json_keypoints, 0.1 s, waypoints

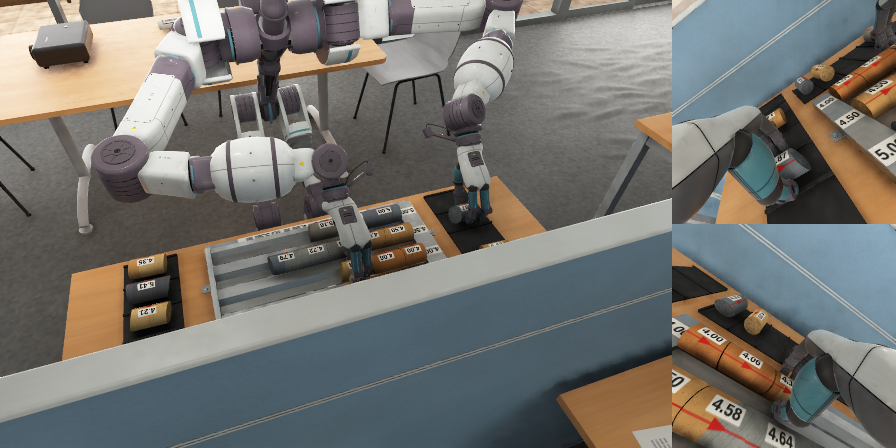R 755 21 36, 11 -1 -99, 99 -1 11, 41, tips 20 28 153, 29 89 154, 5 90 154. L 667 367 36, 11 -2 -99, -99 4 -11, 53, tips 21 -22 153, 29 -95 155, 5 -95 154. Base. Camera 1406 -232 873, -67 21 -71, 31 95 -1
{"right": {"points": [741.6, 22.5, 155.0, 725.0, 21.4, 32.4, 785.4, 20.9, 39.3], "thumb": [20.0, 28.1, 152.8], "index": [29.0, 89.0, 154.4], "middle": [5.2, 89.5, 154.0]}, "left": {"points": [653.5, 368.9, 155.3, 630.4, 368.5, 32.0, 703.1, 365.6, 40.1], "thumb": [21.0, -21.5, 153.3], "index": [29.5, -95.3, 154.8], "middle": [5.3, -94.9, 154.5]}, "base": [0.0, 0.0, 0.000]}

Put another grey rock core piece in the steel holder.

{"right": {"points": [741.5, 25.6, 153.6, 731.6, 25.3, 31.7, 778.5, 25.3, 37.0], "thumb": [22.1, 57.0, 144.9], "index": [29.8, 70.2, 149.7], "middle": [5.7, 79.2, 151.0]}, "left": {"points": [654.5, 368.2, 156.5, 629.7, 368.4, 33.5, 702.6, 365.1, 40.7], "thumb": [21.2, -21.2, 153.4], "index": [29.4, -95.4, 154.8], "middle": [5.3, -95.0, 154.4]}, "base": [-0.2, -0.2, 0.000]}
